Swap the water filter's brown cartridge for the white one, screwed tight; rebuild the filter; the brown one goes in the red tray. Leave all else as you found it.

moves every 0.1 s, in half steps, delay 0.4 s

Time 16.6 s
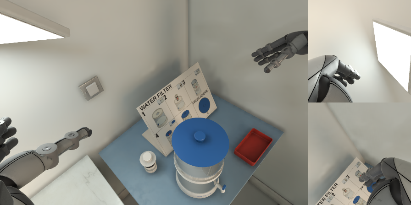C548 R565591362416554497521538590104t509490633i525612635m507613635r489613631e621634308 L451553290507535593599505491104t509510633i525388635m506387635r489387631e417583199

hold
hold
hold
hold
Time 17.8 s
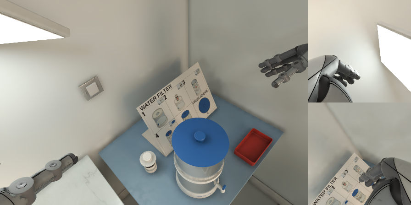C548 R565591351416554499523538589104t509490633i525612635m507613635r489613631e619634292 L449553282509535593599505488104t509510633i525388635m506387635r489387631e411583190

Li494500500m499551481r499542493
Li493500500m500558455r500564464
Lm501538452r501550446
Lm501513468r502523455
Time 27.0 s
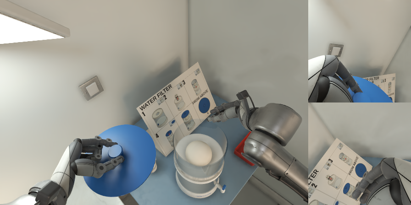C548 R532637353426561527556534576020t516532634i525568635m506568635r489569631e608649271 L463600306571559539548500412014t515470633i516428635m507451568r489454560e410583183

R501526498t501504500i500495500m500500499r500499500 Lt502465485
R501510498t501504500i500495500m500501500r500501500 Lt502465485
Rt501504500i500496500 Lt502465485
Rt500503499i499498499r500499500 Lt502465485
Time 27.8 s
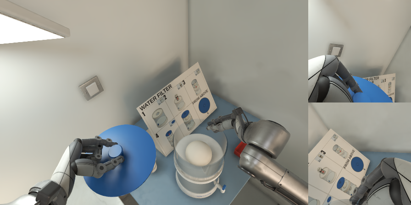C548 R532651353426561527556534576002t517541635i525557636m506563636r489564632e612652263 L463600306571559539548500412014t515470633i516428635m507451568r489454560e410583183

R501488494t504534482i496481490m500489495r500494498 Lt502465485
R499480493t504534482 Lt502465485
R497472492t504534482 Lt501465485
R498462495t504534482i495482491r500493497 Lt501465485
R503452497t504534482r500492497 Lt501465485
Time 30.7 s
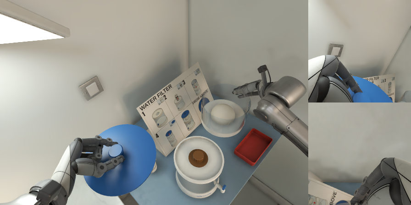C548 R567652393433561542570534563000t517543634i524554634m507561635r489564631e619642280 L463600306571559539548500412014t515470633i516428635m507451568r489454560e410582183

R501598494498510504500t502535482i500481491e465512486 Lt500465486
R499582493497508501500t502535482i498484492e467508491 Lt500465485
R499566493497506501500t501535482i496489495e471504496 Lt500465485
R498544495t502535481i496491495e478500501 Lt500465485
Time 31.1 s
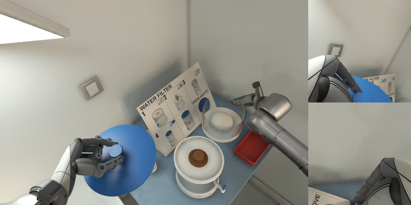C548 R570673397437561547575534557000t517543634i520555635m507561635r489564631e615645277 L463600306571559539548500412014t515470633i516428635m507451568r489454560e410583183

R498532495t502535482i495492496e483498503 Lt499465485
R500522496498502504500t502535482i496489495m499488494r500491496e489498506 Lt499464485
R502518496t501534482i496488494e490498507 Lt499464485
R502514496t501533483i496485493r500493497e493498506 Lt499464485
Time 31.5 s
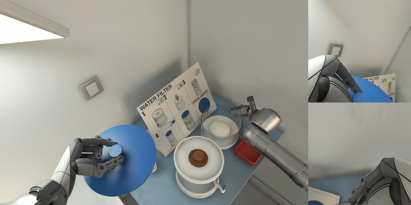C548 R570690397439562550578534553000t517543634i527553634m507561635r489565632e610647274 L463600306571559539548500412014t515470633i516428635m507451568r489454560e410583183

R501508498t501533482r500495498e493498506 Lt499465485
Rt501533482i496487493e496498505 Lt499465485
Rt501533482i494490495 Lt499464485
R501500498503500499500t501529486i494491496m499490495 Lt499464485
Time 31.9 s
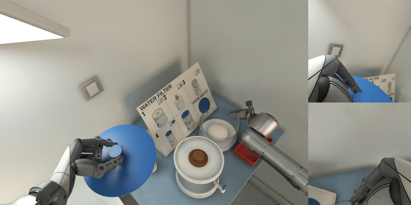C548 R570695396439561550578534552000t517544633i525555635m507561635r489563630e608648273 L463600306571559539548500412014t515470633i516428635m507451568r489454560e410582183

Rt500512496i498496499m499496498r500498499 Lt499464485
R501498498t500499500i502499500m500500501r500501500 Lt499465485
Ri502499499m500501500 Lt499465485
R501496498t500500499i501500499r500501500 Lt499464485
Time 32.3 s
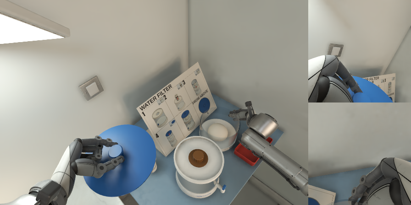C548 R570696396439561550578535552000t518544633i527554634m507561635r489563630e607648274 L463600306571559539548500412014t515471633i516428635m507451568r489454560e410583183

R499482497t500500499i500501499m500501499r500501500 Lt499464485
R499468497t500498500i500503500m500502500r500503500 Lt499464485
R501448498t499494500i501509500m500506500r500506500e512494508 Lt499465485
R501434498t498491501i499514501m500510500r500510501e516492509 Lt499465485
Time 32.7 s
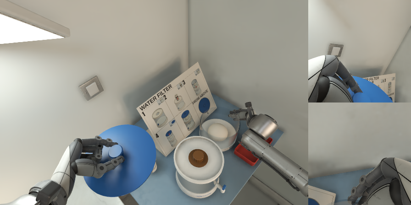C548 R570696397439561551578533553001t517541634i529555634m507562635r489564630e607648273 L463600306571559539548500412014t515471633i516428635m507451568r489454560e410583183

R503426499t498489501i498514501m500511500r500512501e514492513 Lt499464485
R503432499t498491501i497511501m500508500r500509501e509492513 Lt498464485
R501454498i497506500m500503500 Lt498464485
Rm500499500r500501500 Lt498464485
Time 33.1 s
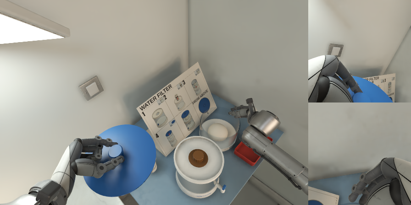C548 R570689396439561551578534552010t516537633i530561634m507567635r489569630e609648273 L463600306571559539548500412014t515471633i516428635m507451568r489454560e410583183

Rr500498500 Lt498464485
Lt498464485
Rr500497500 Lt498464485
Rt500497500i500504501m500501500 Lt498465485
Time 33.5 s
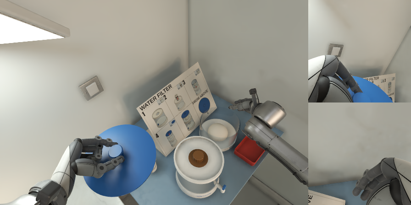C548 R570678396439561551578534552032t515527635i526574635m507576635r489580632e612647274 L463600306571559539548500412014t515471633i516428635m507451568r489454560e410582183

Rt498488501i500515503m500509501r499491497 Lt498465485
Rt496475501i500523502m500523502r499475480 Lt498464485
Rt495469499i500529499m500531501r500468457 Lt498464485
Rt496476497m500527499r501478451 Lt498464485
Ri500512497r501494468 Lt498464485
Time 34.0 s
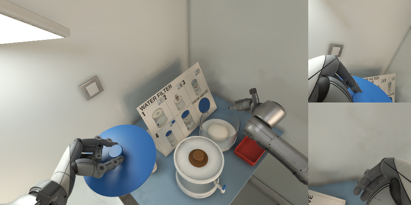C548 R570678396439561551578534553035t514525635i525578636m507576635r489576631e612647274 L463600306571559539548500412014t515471633i516428635m507451568r489454560e410582183

Rr501499487 Lt498464485
Rr500500494 Lt498464485
R501496498t500503501i500498501m500499500r500501495 Lt498464485
R500478500498496495500t501507501i500493501m500496500 Lt498464485
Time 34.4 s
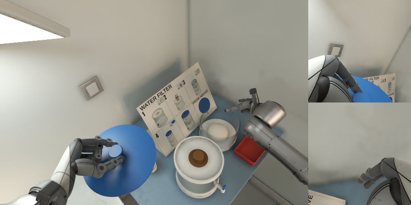C548 R570678396439561551578534553101t509492634i526609636m507609636r489542582e612647274 L463600306571559539548500412014t515471633i516428635m507451568r489454560e410582183

R500456500498490490500t502510501i500490501m500493500 Lt497464485i506535484
R499432497497482483500t502510500i500489500m500490500 Lt497464485
R496420494497478479500t502509500i500490500m500490500 Lt498465485
R487418485496474476500t501509500i500490500m500489500e527470541 Lt497465485
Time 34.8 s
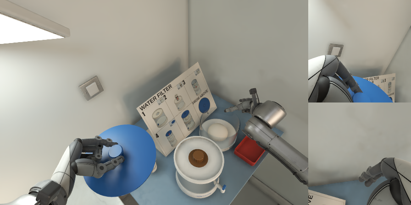C548 R570677396439561551578534553103t509492634i526611635m507612636r489543572e612647274 L463600306571559539548500412014t515471633i516428635m507451568r489454560e410582183

R477428474495472473500t502510500i500490500m500489500e524472539 Lt498465485i503534484
R466444460495472473500t501508500i500498500m500489500e514478531 Lt498465485
R453458448495472473500t500502500i500497500m500495500 Lt498465485
R442474434495470473500t500498500i500501500m500499500 Lt498464485i505535484
